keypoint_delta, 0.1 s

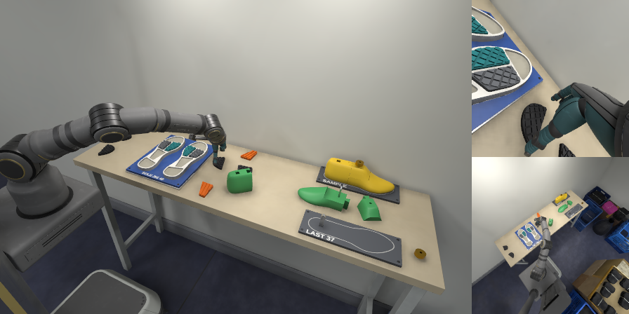R -59 623 916, 0 100 0, 30 0 95, 60, tips 13 -11 103, 13 85 105, 6 37 62. Base. Camera 662, 0 57 82, 100 -1 0

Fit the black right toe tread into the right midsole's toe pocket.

R500505499499499496501499505t500500500i500503499m500500499 B500500500
